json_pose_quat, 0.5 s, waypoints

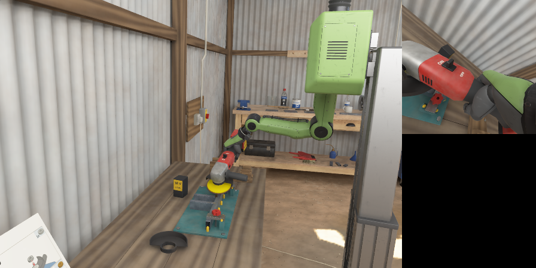R 451 -296 964, -5 -21 -98, 100 -8 -3, 1, tips 15 37 121, 20 58 122, 5 48 123, -12 58 121. Base. Camera 70 1144 1405, 35 -91 -21, -93 -36 2
{"arm": {"position": [0.451, -0.296, 0.964], "rotation": [0.063, 0.730, 0.675, -0.090], "gripper": 0.001, "thumb": [0.015, 0.037, 0.121], "index": [0.020, 0.058, 0.122], "middle": [0.005, 0.048, 0.123], "ring": [-0.012, 0.058, 0.121]}, "base": [0.000, 0.000, 0.000]}

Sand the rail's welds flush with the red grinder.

{"arm": {"position": [0.458, -0.305, 0.951], "rotation": [0.061, 0.743, 0.663, -0.076], "gripper": 0.000, "thumb": [0.017, 0.058, 0.113], "index": [0.020, 0.050, 0.120], "middle": [0.005, 0.047, 0.122]}}
